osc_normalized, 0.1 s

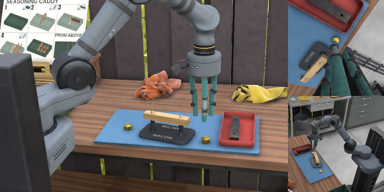R 425 -403 113, -1 1 -100, -31 -95 0, 41. Camera -795 -570 674, 89 26 -37, 26 -96 -5

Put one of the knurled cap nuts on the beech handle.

[0.003, -0.005, -0.074, -0.001, -0.006, 0.147, 0.36]
